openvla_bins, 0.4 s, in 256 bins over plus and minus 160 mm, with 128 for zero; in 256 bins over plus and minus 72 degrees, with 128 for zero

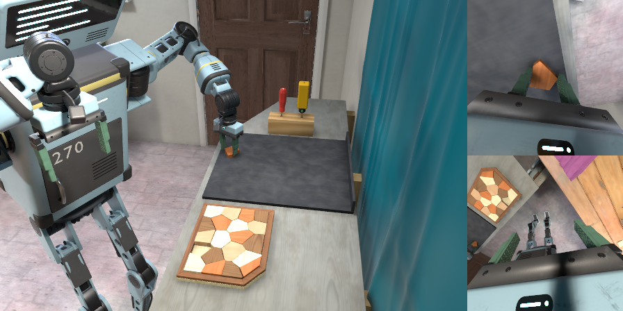R -301 9 780, 3 83 55, -64 44 -63, 110. L -17 -25 1563, 3 84 55, -76 -34 56, 50. Base. Camera 877, -3 -83 -55

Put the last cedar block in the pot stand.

128 128 128 128 128 128 255 127 112 113 128 126 127 105 128 128 128
